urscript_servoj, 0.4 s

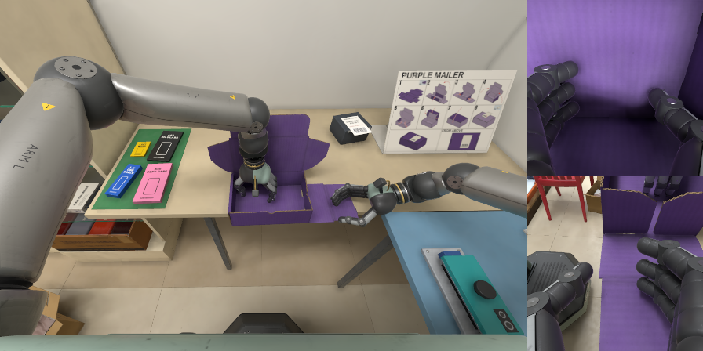R joints 74 72 -102 97 -34 50 118, 456 -235 41, -5 89 -44, 99 9 8, 44, tips 0 -32 145, 23 30 146, 0 29 146, -23 30 146. L joints 100 9 -116 87 -66 12 76, 533 21 18, -1 -1 -100, 4 100 -1, 73, tips 0 43 144, 23 -43 146, 0 -48 146, -23 -45 146. Torso joints 672. Base. Head 0 50. Camera 128 -4 592, 64 0 -77, 0 -100 0
servoj([1.2996, 1.2555, -1.7885, 1.7001, -0.5852, 0.8684, 2.0640]) # right
rq_move(167) # right
set_thumb([0.000, -0.032, 0.145]) # right
set_index([0.023, 0.030, 0.146]) # right
set_middle([0.000, 0.029, 0.146]) # right
set_ring([-0.023, 0.030, 0.146]) # right
servoj([1.7480, 0.1595, -2.0243, 1.5195, -1.1468, 0.2086, 1.3274]) # left
rq_move(107) # left
set_thumb([0.000, 0.043, 0.144]) # left
set_index([0.023, -0.043, 0.146]) # left
set_middle([0.000, -0.048, 0.146]) # left
set_ring([-0.023, -0.045, 0.146]) # left
set_torso([0.672])
set_base([0.000, 0.000, 0.0000])
set_head([-0.0012, 0.8724])

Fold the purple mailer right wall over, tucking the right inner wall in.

servoj([1.4396, 1.2874, -1.8519, 1.7769, -0.7166, 0.7620, 1.4892]) # right
rq_move(166) # right
set_index([0.023, 0.031, 0.146]) # right
set_middle([0.000, 0.030, 0.146]) # right
set_ring([-0.023, 0.030, 0.147]) # right
servoj([1.7319, 0.1584, -2.0406, 1.5036, -1.1423, 0.2138, 1.3035]) # left
rq_move(111) # left
set_thumb([0.000, 0.043, 0.145]) # left
set_index([0.023, -0.042, 0.146]) # left
set_middle([0.000, -0.045, 0.146]) # left
set_ring([-0.023, -0.043, 0.147]) # left
set_torso([0.671])
set_base([0.000, 0.000, 0.0002])
